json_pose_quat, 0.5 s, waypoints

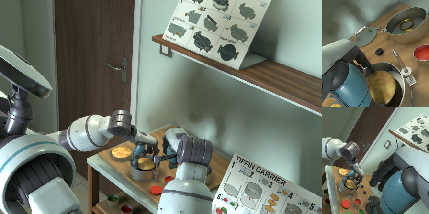R 494 -291 1224, 22 36 -91, 47 77 42, 33, tips 22 31 153, 34 84 154, 9 85 154. L 686 69 925, 2 0 -100, -100 -1 -2, 51, tips 22 -10 153, 21 -108 155, 9 -54 85. Base. Camera -379 -1217 2075, 58 66 -47, 77 -63 7
{"right": {"position": [0.494, -0.291, 1.224], "rotation": [0.057, 0.264, 0.940, 0.210], "gripper": 0.033, "thumb": [0.022, 0.031, 0.153], "index": [0.034, 0.084, 0.154], "middle": [0.009, 0.085, 0.154]}, "left": {"position": [0.686, 0.069, 0.925], "rotation": [0.007, -0.712, 0.702, -0.006], "gripper": 0.051, "thumb": [0.022, -0.010, 0.153], "index": [0.021, -0.108, 0.155], "middle": [0.009, -0.054, 0.085]}, "base": [0.000, 0.000, 0.000]}

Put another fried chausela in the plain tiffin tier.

{"left": {"position": [0.686, 0.069, 0.942], "gripper": 0.052, "thumb": [0.023, -0.010, 0.153], "index": [0.022, -0.109, 0.155], "middle": [0.009, -0.055, 0.085]}}
